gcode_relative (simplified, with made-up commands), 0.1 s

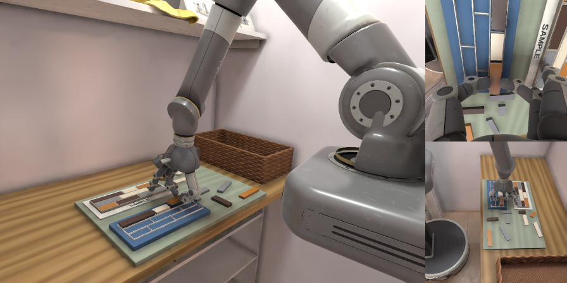R 542 -38 55, 8 -1 -100, 99 -13 8, 15, tips 0 -22 158, 30 99 175, 0 16 161, -30 94 177. Base. Camera 40 512 441, 55 -79 -27, -81 -59 6

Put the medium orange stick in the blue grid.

G91 G1 X0.6 Y0.0 Z-3.2 A0.0 B0.0 C0.0 S0.5
M100 (thumb) 0.0 -1.5 1.2
M100 (middle) 0.0 2.3 1.7
